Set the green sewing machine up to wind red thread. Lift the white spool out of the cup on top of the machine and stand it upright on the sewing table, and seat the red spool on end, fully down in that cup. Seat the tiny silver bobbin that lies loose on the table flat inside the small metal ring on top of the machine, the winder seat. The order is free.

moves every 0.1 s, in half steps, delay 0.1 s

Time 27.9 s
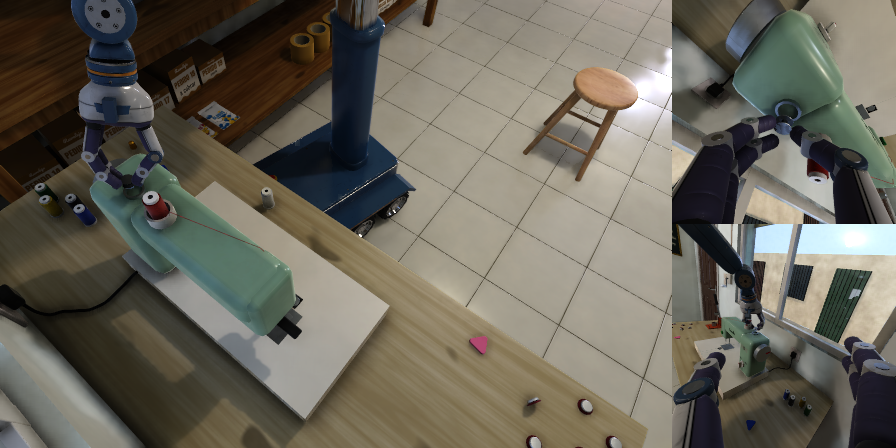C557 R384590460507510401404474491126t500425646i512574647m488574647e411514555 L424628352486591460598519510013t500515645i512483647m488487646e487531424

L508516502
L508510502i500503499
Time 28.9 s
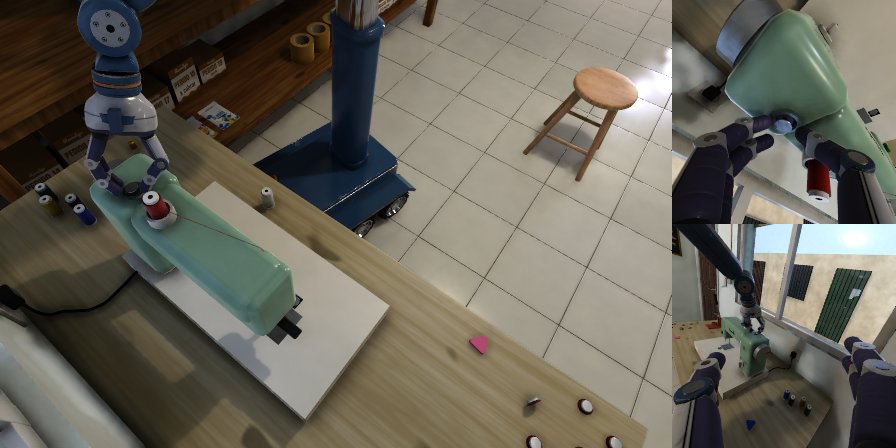C557 R384590460507510401404474491126t500425646i512574647m488574647e411514555 L423632352487591460598519510025t500522645i512478646m488481646e486533424

L507478504t500509500i500491500m500490500
L508458507
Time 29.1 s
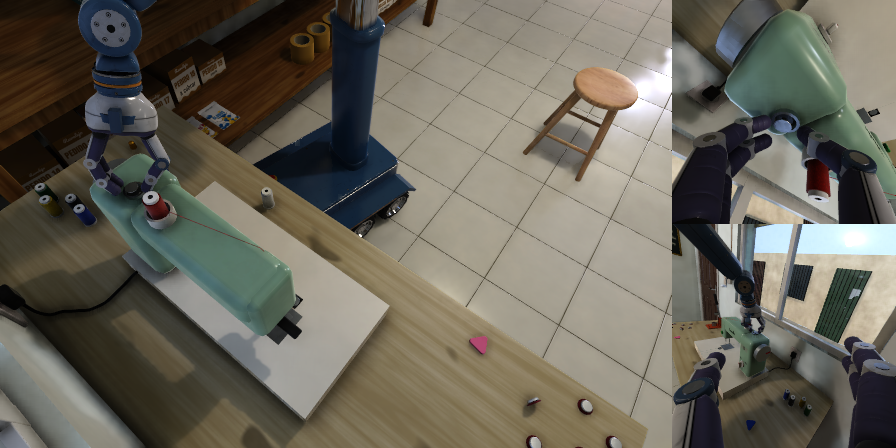C557 R384590460507510401404474491126t500425646i512574647m488574647e411514555 L424632352486591460598519510029t500524646i512477646m488478646e486533424

L512432519
L515418533
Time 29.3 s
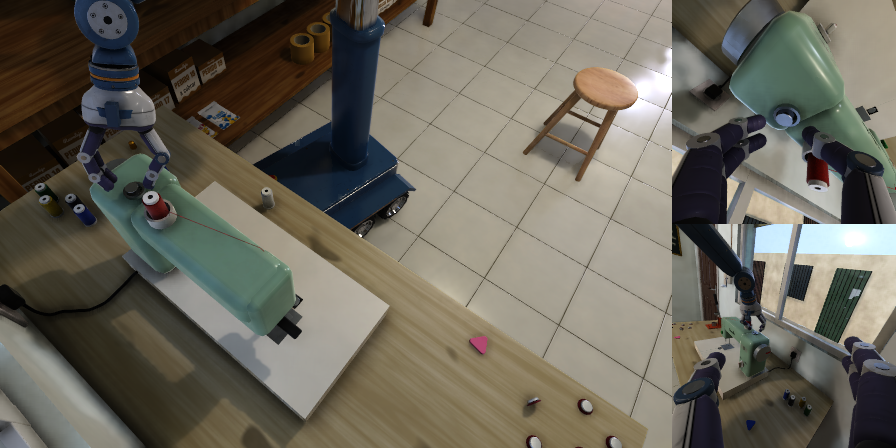C557 R384590459507510401404474491126t500425646i512574647m488574647e411514555 L424628352486591460598519510041t500530645i512471646m488472646e488531425

L518418541
L519428542500500500500
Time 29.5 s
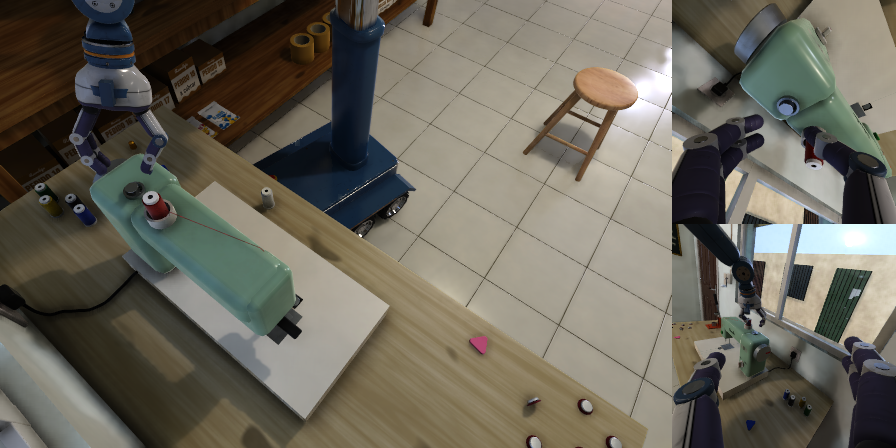C557 R384590459507510401404474491126t500425646i512574647m488574647e411514555 L425620355486591460598519510044t500531645i512469646m488470646e490525428

L516450535
L513470524
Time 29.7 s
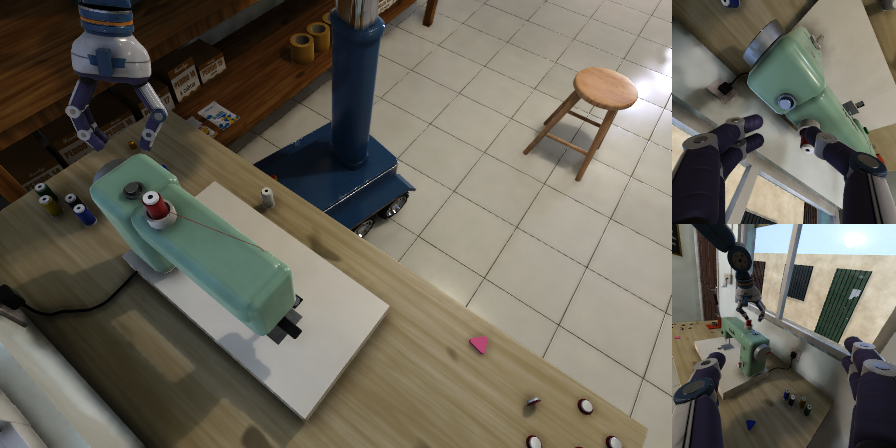C557 R384590460507510401404474491126t500425646i512574647m488574647e411514555 L426612359486590460598519509045t500531645i512469646m488470646e494520432

L509486512
L507494504
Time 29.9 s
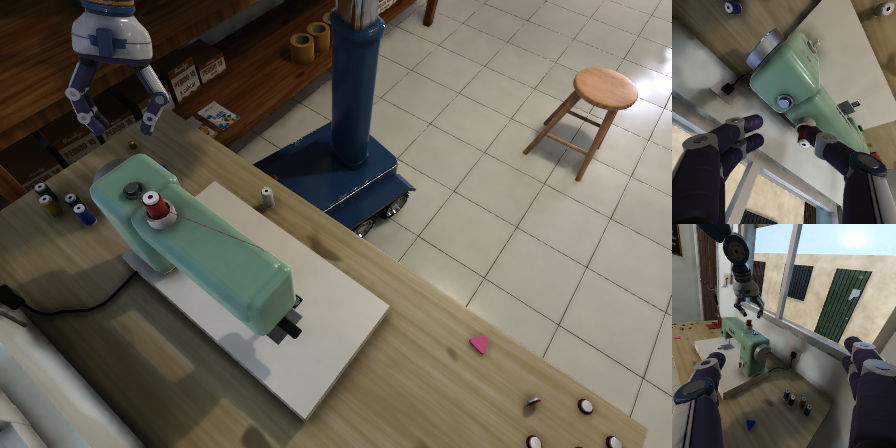C557 R384590460507510401404474491126t500425646i512574647m488574647e411514555 L427609362486590460598519509045t500531645i512469646m488470646e495518435

hold
hold
